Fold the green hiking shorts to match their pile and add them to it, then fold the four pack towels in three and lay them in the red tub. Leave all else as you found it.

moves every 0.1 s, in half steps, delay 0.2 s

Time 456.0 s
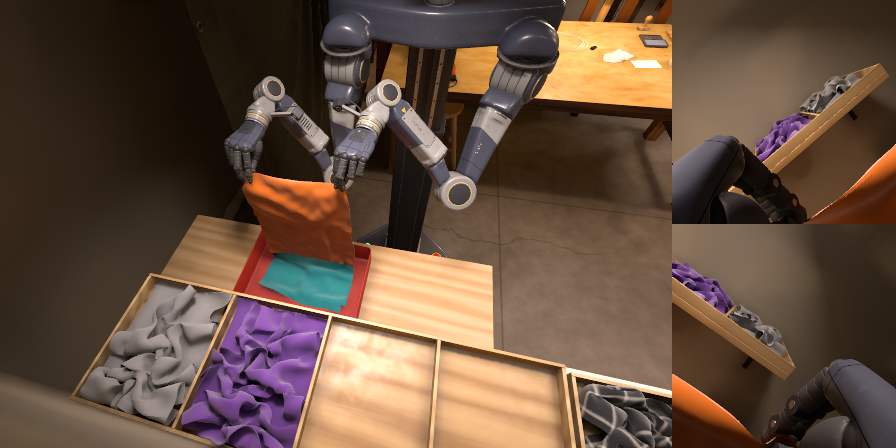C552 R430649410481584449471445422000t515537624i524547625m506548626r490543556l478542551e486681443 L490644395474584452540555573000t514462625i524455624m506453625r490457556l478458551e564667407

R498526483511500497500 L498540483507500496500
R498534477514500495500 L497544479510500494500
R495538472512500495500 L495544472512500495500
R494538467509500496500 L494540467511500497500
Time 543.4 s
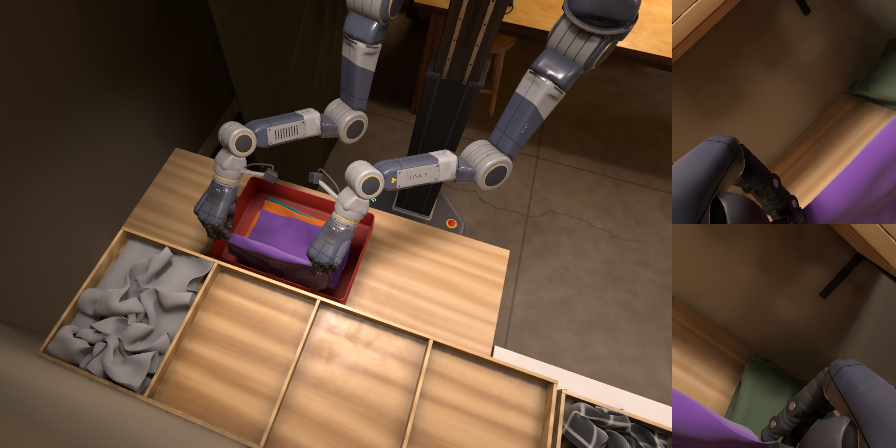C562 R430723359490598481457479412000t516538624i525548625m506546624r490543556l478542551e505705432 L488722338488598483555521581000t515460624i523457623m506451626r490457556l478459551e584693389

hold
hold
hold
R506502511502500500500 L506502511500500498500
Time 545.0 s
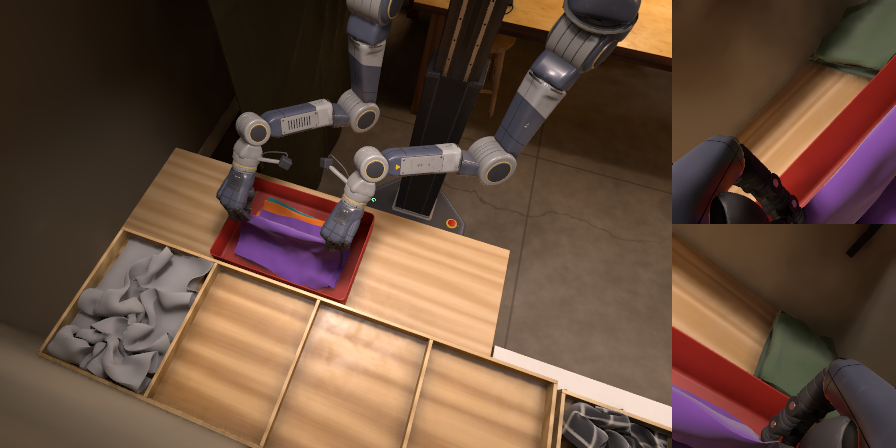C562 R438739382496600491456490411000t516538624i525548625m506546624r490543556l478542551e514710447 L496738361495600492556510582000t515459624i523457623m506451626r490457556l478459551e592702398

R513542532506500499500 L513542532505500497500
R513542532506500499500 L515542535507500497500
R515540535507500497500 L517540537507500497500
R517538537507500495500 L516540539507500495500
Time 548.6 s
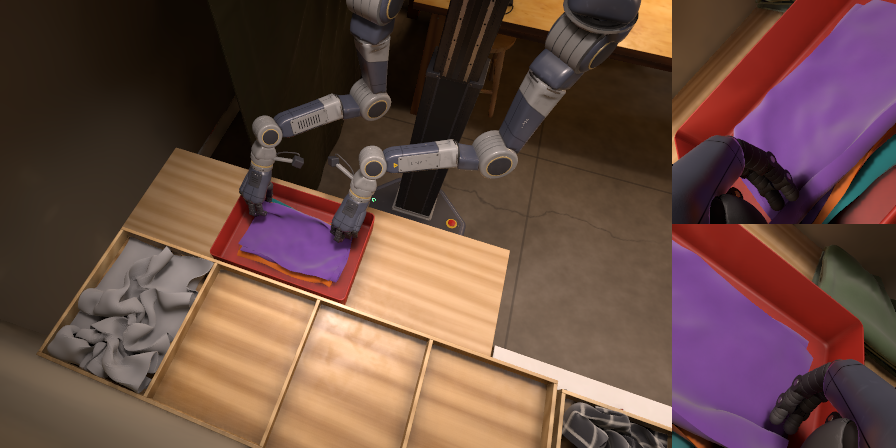C562 R446761402503600507456507410026t515526624i524567625m506568625r491540566l479539559e522711457 L504761382504600506556493583026t515474625i524433625m506432625r490460566l479461560e596706405

R483484516 L525486498
R482476513 L527478498
R482466511 L525468498
R486454510 L519456497
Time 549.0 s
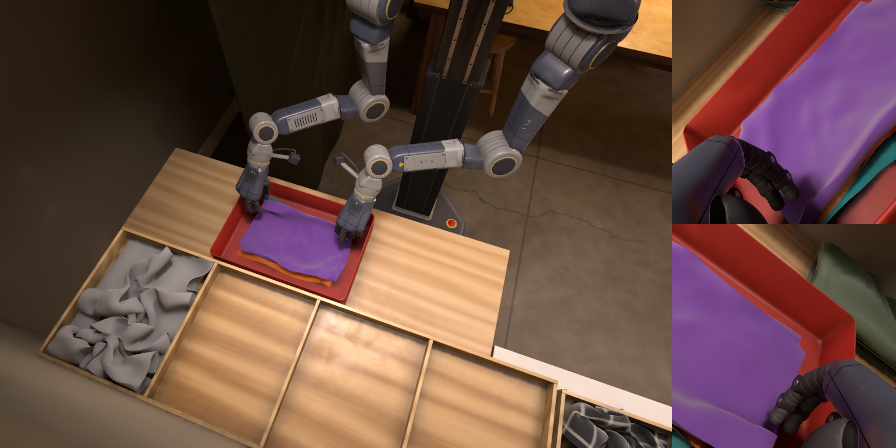C562 R442758404503600507456507410026t515526624i524567625m506568625r491540566l479539559e520711455 L508758382504600506556493583026t515474625i524433625m506432625r490460566l479461560e601707407

R491442505 L513442496
R496432499 L507432495
R497424493 L501424492
R498424490 L498424490
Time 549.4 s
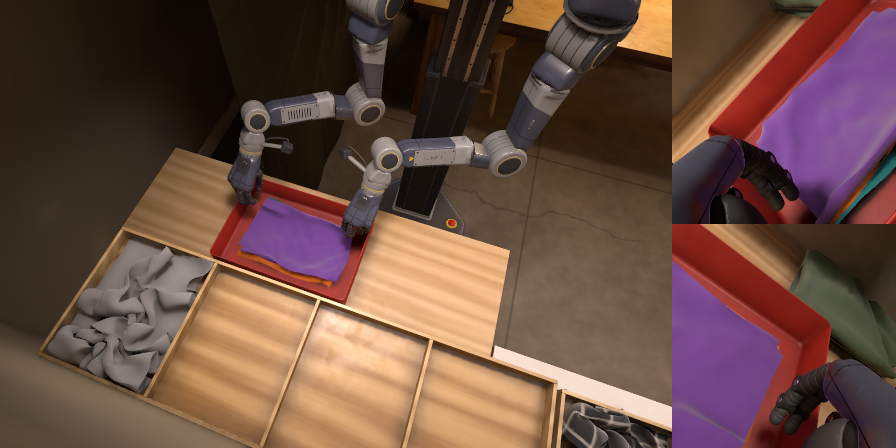C562 R439748406502600507456507410026t515526624i524567625m506568625r491540566l479539559e517711451 L511748381504600506556493583026t515474625i524433625m506432625r490460566l479461560e602708407

R498430488 L498430490
R498442490 L498442490
R499456492 L497458491
R501472494 L499474496
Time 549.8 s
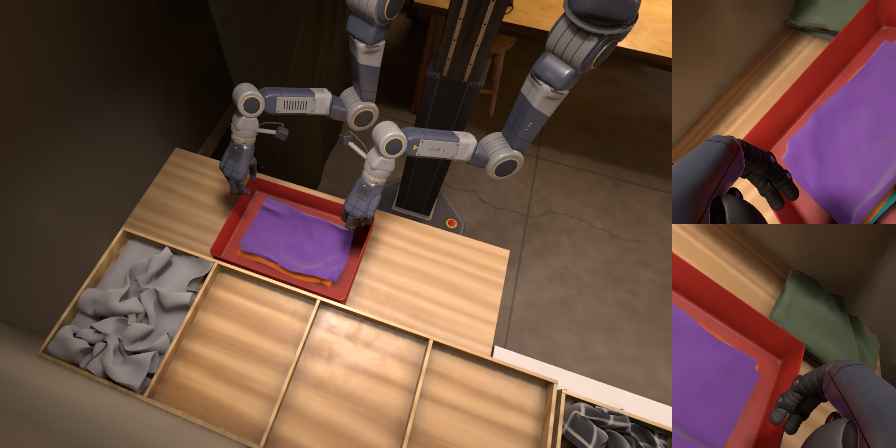C562 R438732403502600507456507410026t515526624i524567625m506568625r491540566l479539559e511709446 L511732378504600505556493583026t515474625i524433625m506432625r490460566l479461560e597705403

hold
hold
hold
R503482496496498501500e498496488 L504484499497500504500
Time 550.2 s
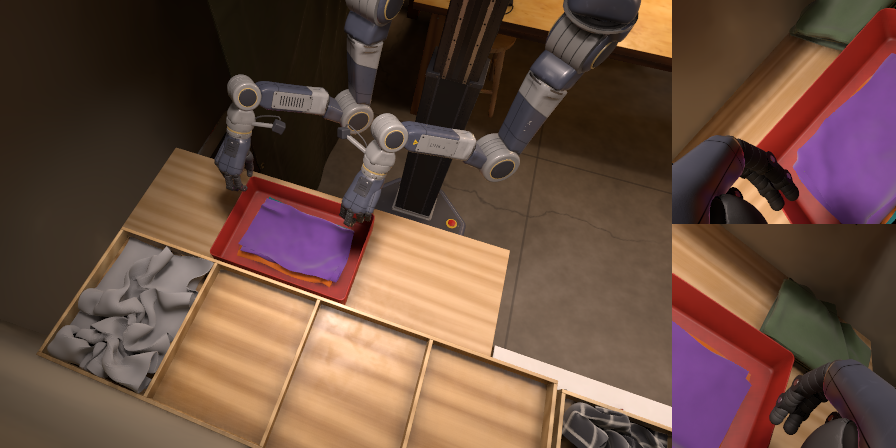C562 R438727402503600507456507411026t515526624i524567625m506568625r491540566l479539559e510709444 L510727377504600506556493583026t515474625i524433625m506432625r490460566l479461560e595705402

R506462489491494503500 L505468495493500505500
R509446481487490504500 L506452489489502506500
R510434477483490505500 L506440485489502508500
R512424474479488507500 L507430483486502510500e495494483
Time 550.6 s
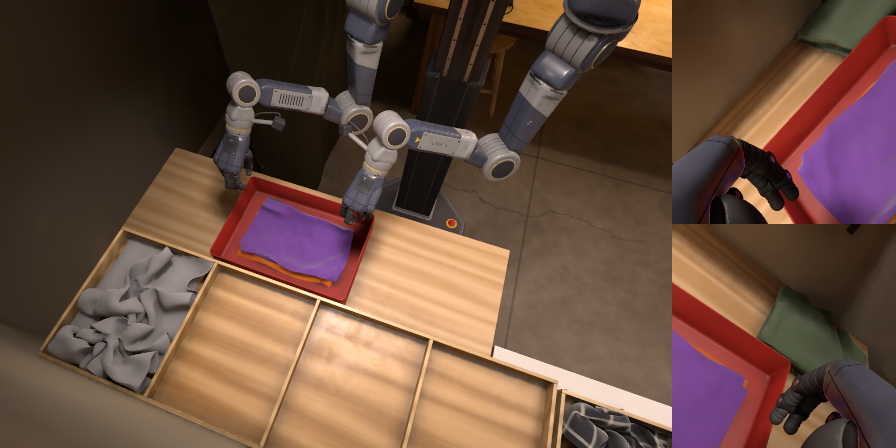C562 R438722400501600502459503409026t515526624i524567625m506568625r491540566l479539559e508708442 L510723376502600502556497583026t515474625i524433625m506432625r490460566l479461560e596704402

R515420468479486507500 L505426481484502512500e495492481
R516418464479486507500 L506426477484500512500
R516420462477486507500 L506428477484502512500
R518424460477486507500 L506428473484502512500
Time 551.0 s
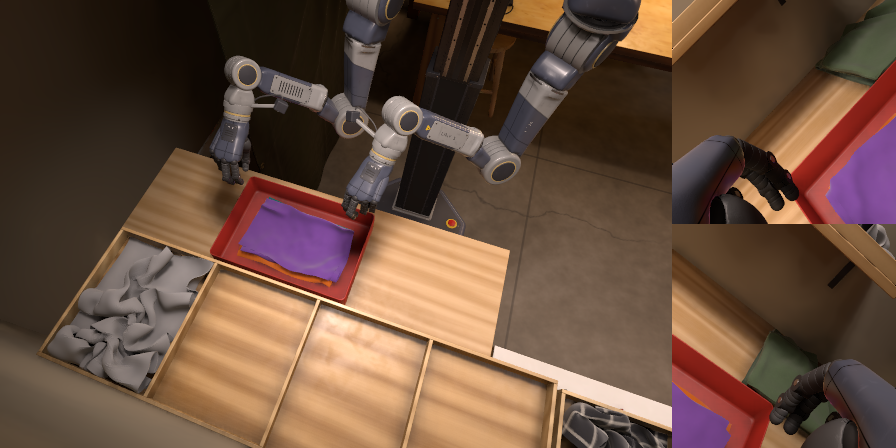C562 R440705393496599487468486406026t515526624i524567625m506568625r491540566l479539559e504706437 L511707371494599491557511581026t515474625i524433625m506432625r490460566l479461560e594703398

R521424459479486507500 L507430471484502512500
R521426457479484507500 L507430471484502512500
R521428455481484505500 L507432469484500510500
R523428453490486502500 L505430466489502508500
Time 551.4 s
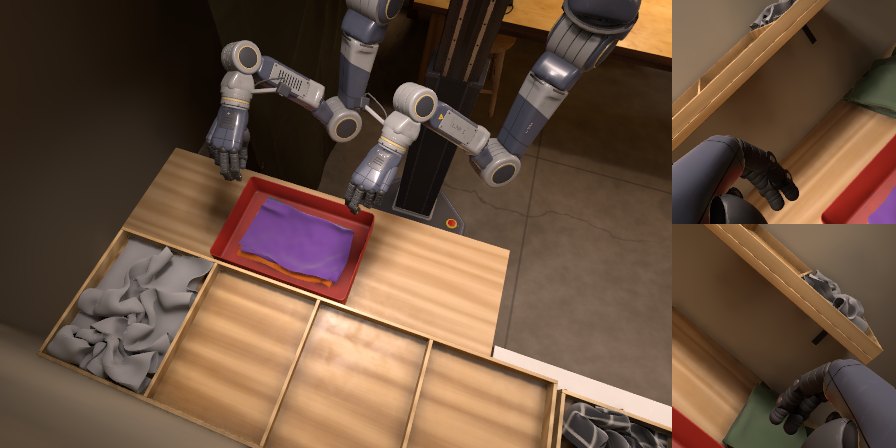C562 R444688383494595470480469407026t515526624i524567625m506568625r491540566l479539559e499702431 L511691364485597479557526578026t515474625i524433625m506432625r490460566l479461560e592701395

R526430449496486501500 L505432464
R528432448498486500500 L506432462498502502500
R530432448500486500500 L504432462498504500500
R532432448500486500500 L504432460
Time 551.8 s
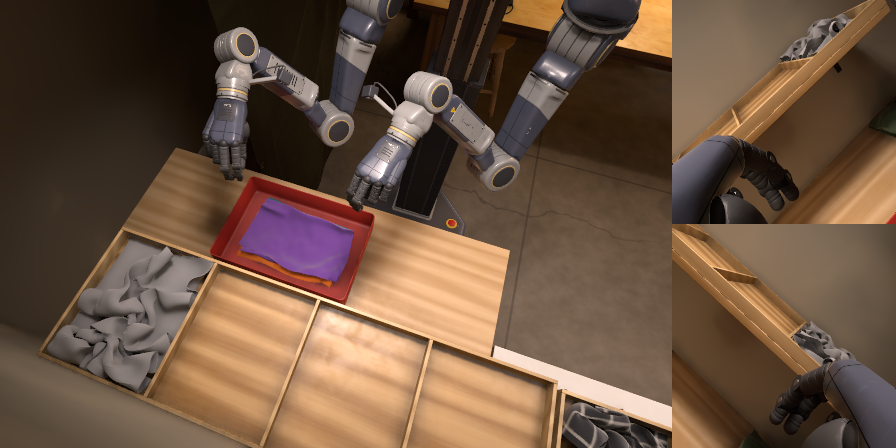C562 R449672371496593462491462408026t515526624i524567625m506568625r491540566l479539559e493695421 L512676356480594473556534576026t515474625i524433625m506432625r490460566l479461560e587695388

R533436446498486500500 L504434458500502500500
R535440443498486500500 L505438456500504502500
R536444439498486502500 L505440452
R535450432498486502500e502456458 L504442448500502500500
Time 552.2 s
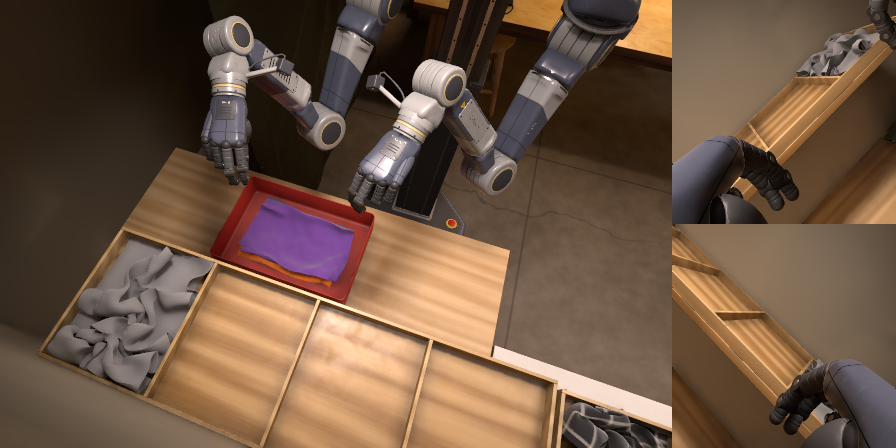C562 R455658359501592462501462408026t515526624i524567625m506568625r491540566l479539559e489684411 L512661347480594473558534574026t515474625i524433625m506432625r490460566l479461560e581685380

R535458429500484500500 L503448444500504500500
R532466424508484501500 L502458438502504498500
R529472419516484504500 L500466433507504493500
R527478415519484505500 L498472431514504488500
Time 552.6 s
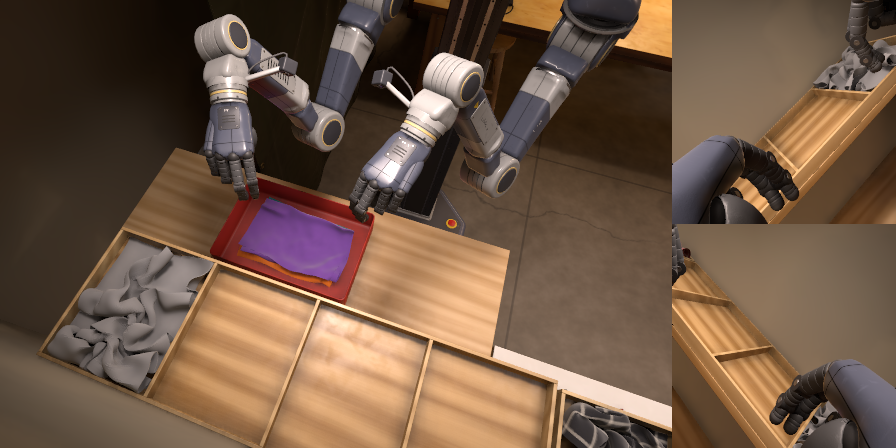C562 R463648343505593463512463408026t515526624i524567625m506568625r491540566l479539559e488673402 L512650334479594474560533572026t515474625i524433625m506432625r490460566l479461560e578675372

R526482413521486505500 L495478430516506486500
R523484417521486507500 L494482432516506486500
R517488426517488507500 L496486437516504486500
R515492442514490504500 L495492451512502490500
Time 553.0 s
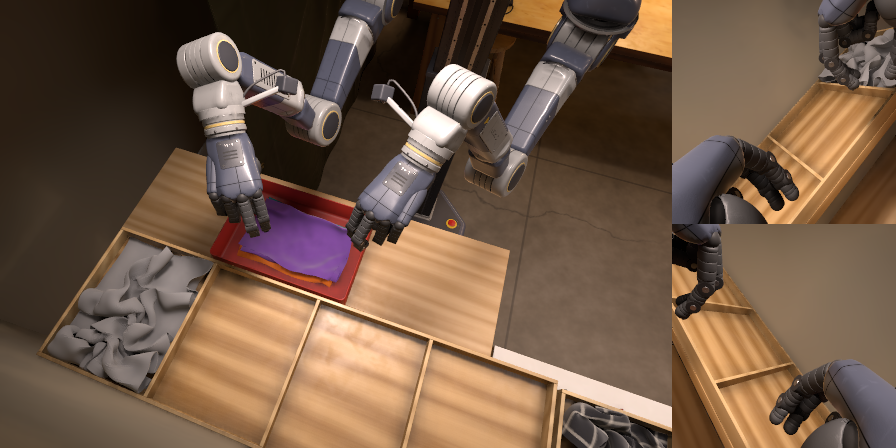C562 R468644324505598480525479405026t515526624i524567625m506568625r491540566l479539559e487656394 L511644319488598486566519573026t515474625i524433625m506432625r490460566l479461560e575659365

R510496459510492503500 L497496465507502493500
R505498481 L500498484
L502498498500500500500
hold
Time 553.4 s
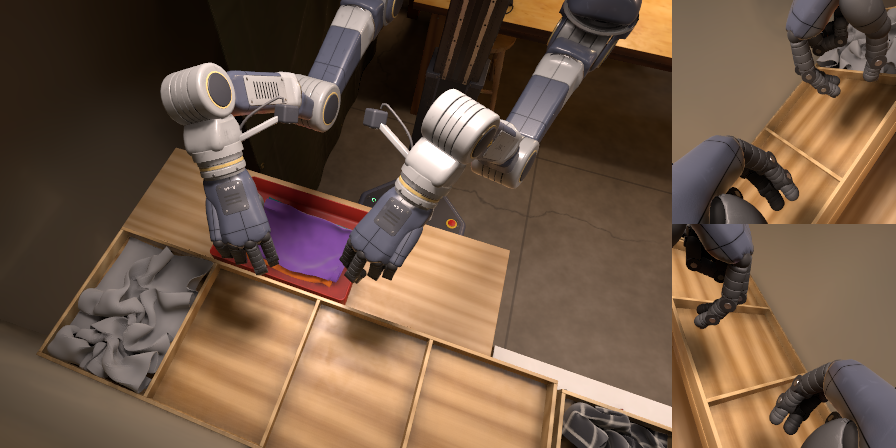C562 R470643312503600491532490406026t515526624i524567625m506568625r491540566l479539559e487643391 L510643308495600495569507572026t515474625i524433625m506432625r490460566l479461560e574648363

hold
hold
hold
B503498496
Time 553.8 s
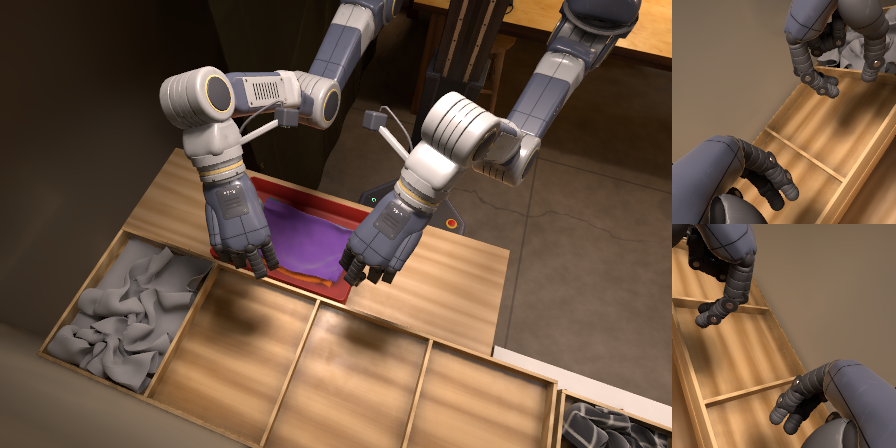C562 R470643312503599490532489406026t515526624i524567625m506568625r491540566l479539559e487644392 L510643308495600495569507572026t515474625i524433625m506432625r490460566l479461560e574648363

R504498503 B511490485
B521478471
B530468459
B535463450
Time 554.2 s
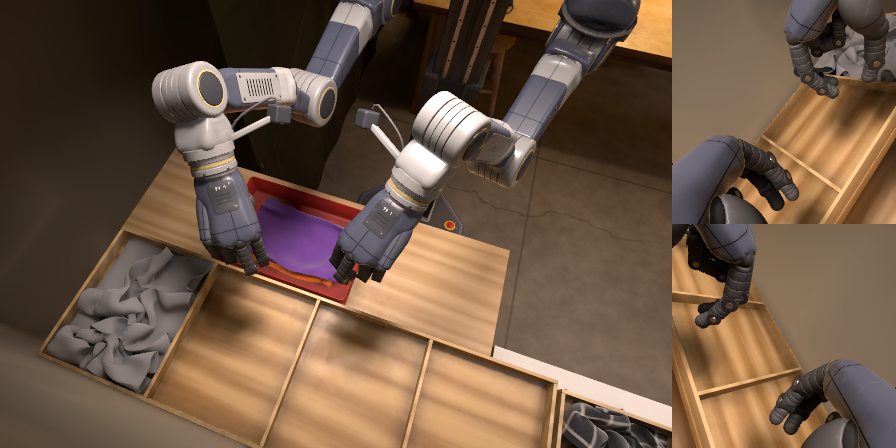C562 R461642314501599490528490404026t515526624i524567625m506568625r491540566l479539559e478643393 L500642309494600495572508569026t515474625i524433625m506432625r490460566l479461560e564648360

B537461447
R501498506 B535463451
B529470460
B520480472
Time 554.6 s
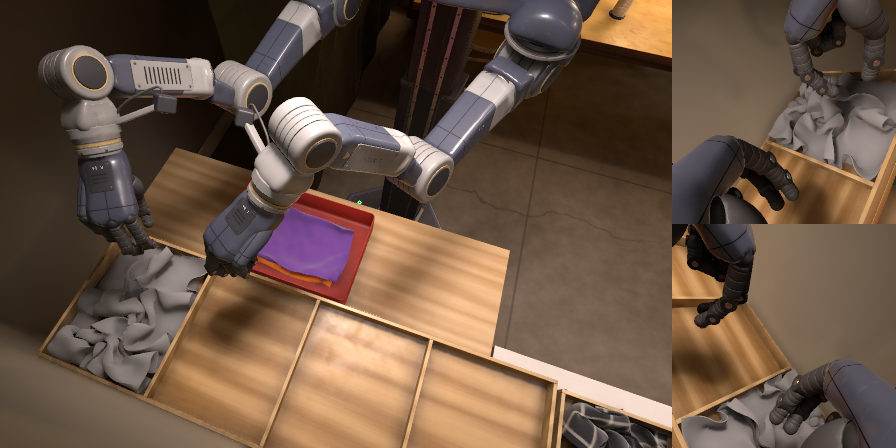C562 R413644325501599490512490401026t515526624i524567625m506568625r491540566l479539559e447644401 L451644314495600496582507557026t515474625i524433625m506432625r490460566l479461560e527648355

B509491486
hold
hold
hold
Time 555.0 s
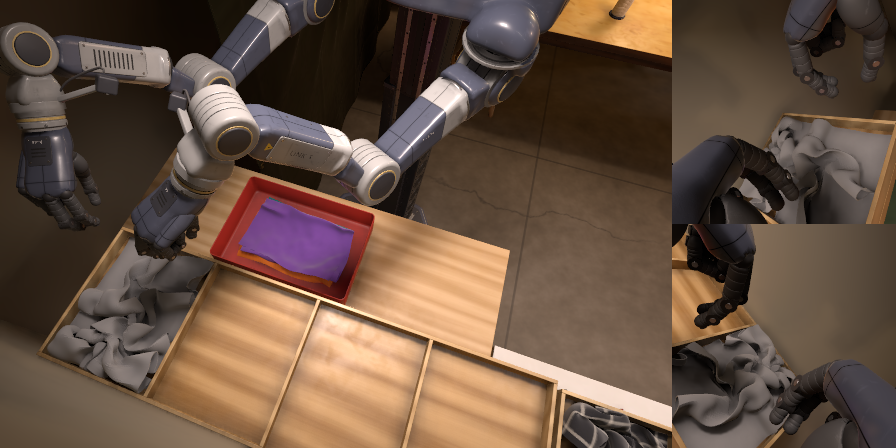C562 R401643332500599489507489401026t515526624i524567625m506568625r491540566l479539559e438644404 L438643318494600496585507553026t515474625i524433625m506432625r490460566l479461560e515649354

hold
L490504502500500498500
hold
hold
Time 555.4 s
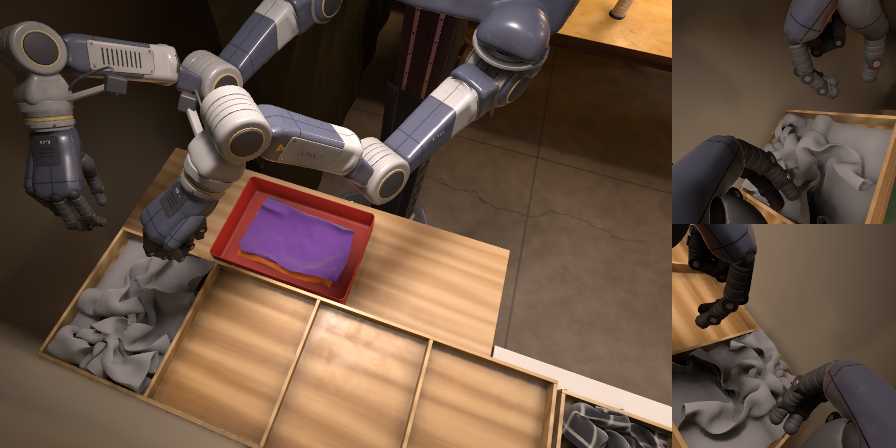C562 R402643331500599490507490401026t515526624i524567625m506568625r491540566l479539559e438643404 L439643318494600496585507553026t515474625i524433625m506432625r490460566l479461560e515648354

R510496503500500500500
R510496502
hold
B505500501
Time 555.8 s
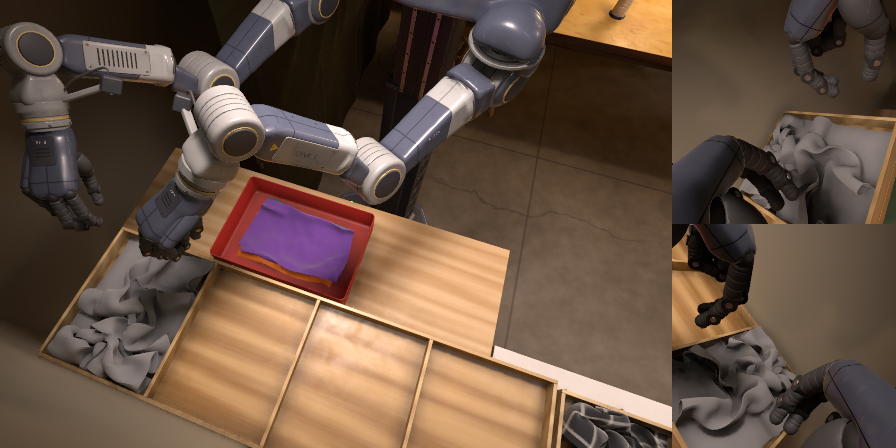C562 R402643331500599490507490401026t515526624i524567625m506568625r491540566l479539559e438644404 L439643318494600496585507553026t515474625i524433625m506432625r490460566l479461560e515648354

R500500502 B516501502
B527502503
B533502504
B534502505
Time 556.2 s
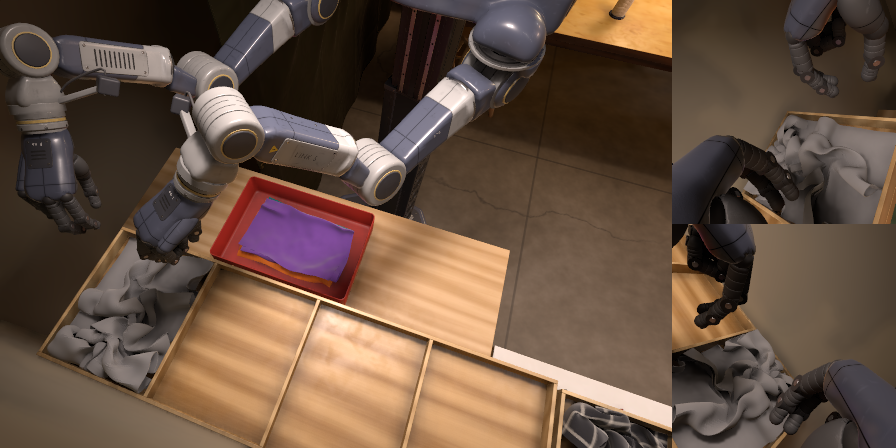C562 R399642327500599489508489401026t515526624i524567625m506568625r491540566l479539559e435643398 L437642314494600496584507553026t515474625i524433625m506432625r490460566l479461560e512648349

B529502504
B519502502
B508501501
hold
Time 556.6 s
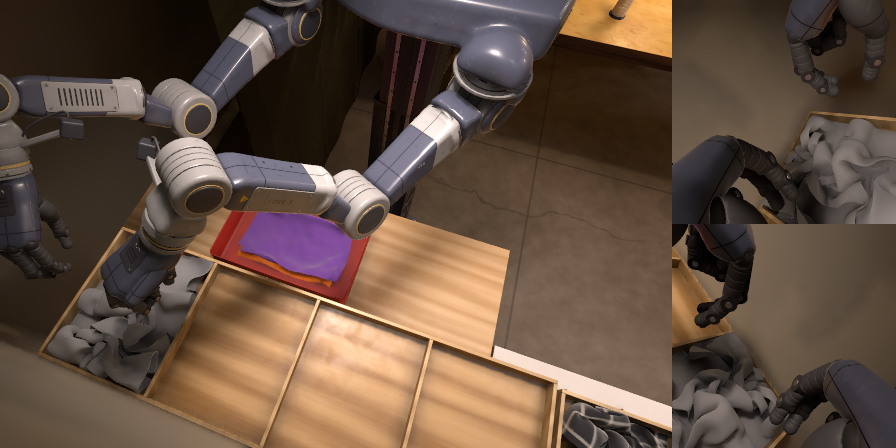C562 R393644311501600490509490401026t515526624i524567625m506568625r491540566l479539559e429644386 L430644298495600497584506555026t515474625i524433625m506432625r490460566l479461560e507648338

hold
hold
hold
hold
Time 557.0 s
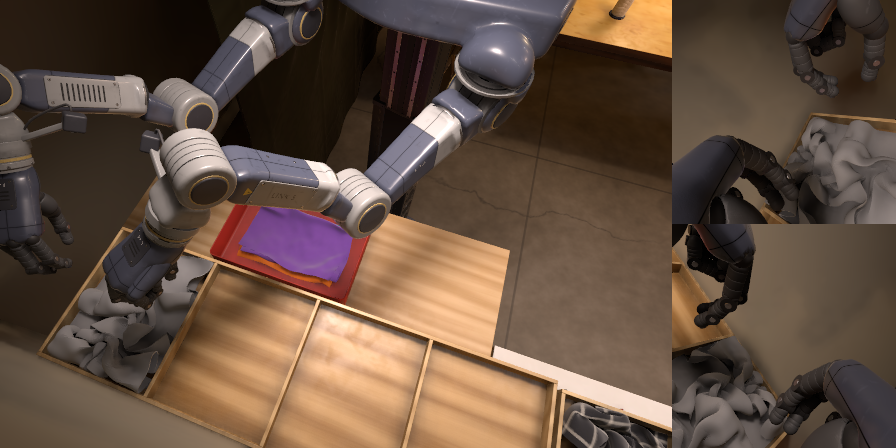C562 R394642314500599489509489401026t515526624i524567625m506568625r491540566l479539559e429644386 L432642301494600496584507554026t515474625i524433625m506432625r490460566l479461560e507648338

hold
hold
hold
hold
